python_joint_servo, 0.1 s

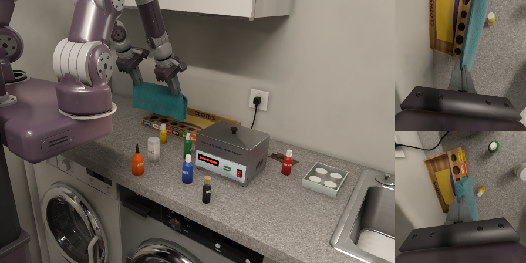R joints -17 29 16 103 -52 10 -23, 528 -79 232, 45 -2 -89, -89 0 -45, 4. L joints -12 12 46 85 -24 12 123, 527 114 232, 45 -1 -89, -89 1 -45, 5. Torso joints 902. Base. Camera -401 -810 579, 76 51 -40, 57 -82 5
right.servo_j([-0.291, 0.512, 0.271, 1.802, -0.912, 0.180, -0.406])
right.gripper.move(0.004)
left.servo_j([-0.202, 0.208, 0.806, 1.478, -0.416, 0.208, 2.153])
left.gripper.move(0.005)
torso.move(0.902)
base.move(0.000, 0.000, 0.000)

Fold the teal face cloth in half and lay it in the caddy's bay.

right.servo_j([-0.282, 0.509, 0.276, 1.801, -0.920, 0.176, -0.404])
right.gripper.move(0.000)
left.servo_j([-0.208, 0.204, 0.819, 1.461, -0.444, 0.220, 2.184])
left.gripper.move(0.000)
base.move(0.018, -0.013, 0.000)
